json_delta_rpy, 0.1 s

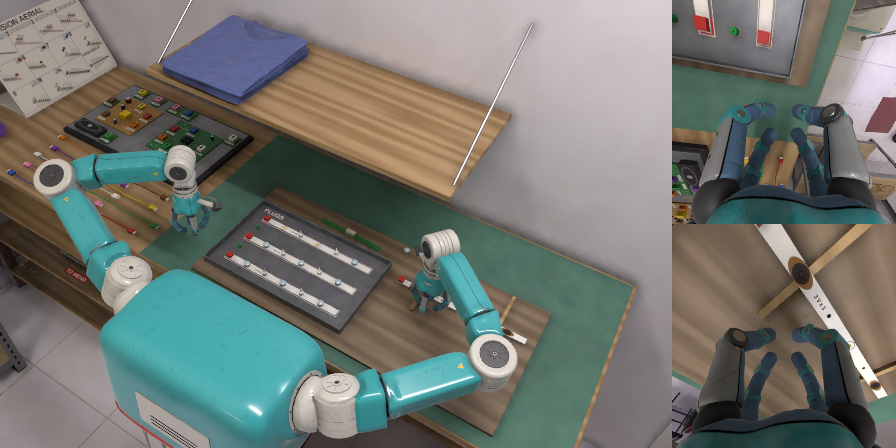R 492 -284 880, 0 0 -100, 7 -100 0, 29, tips 0 -21 123, 21 0 123, 0 21 123, -21 0 123. L 335 336 947, -1 0 -100, -59 -81 0, 29, tips 0 21 123, 21 0 123, 0 -21 123, -21 0 123. Base. Camera -449 -547 2116, 61 35 -71, 52 -85 3

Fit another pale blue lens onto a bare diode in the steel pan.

{"right": {"position": {"x": -4.6, "y": -22.3, "z": -0.3}, "rotation": {"roll": 0.0, "pitch": 0.0, "yaw": -1.9}}}
